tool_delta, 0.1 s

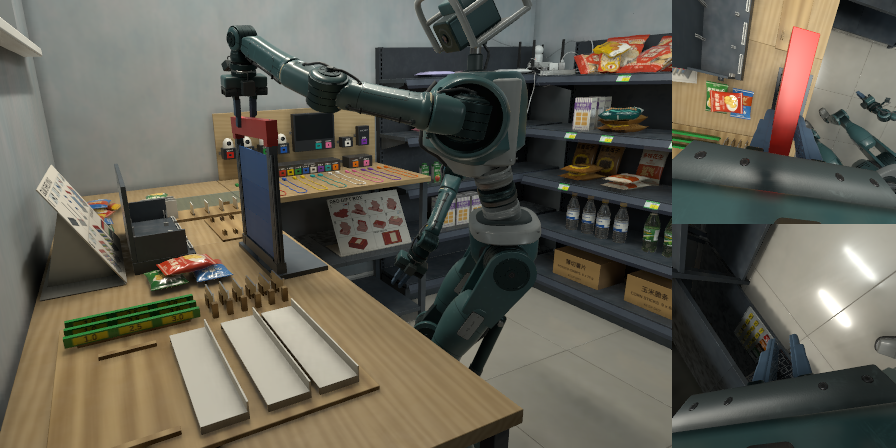R 200 717 1635, -47 84 27, 86 50 -5, 17. L -244 96 1307, -8 98 18, 90 -1 44, 28. Base. Camera 1274, -1 28 96, 100 4 0

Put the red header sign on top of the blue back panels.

R500500500 L499500503500501500491 B500500500
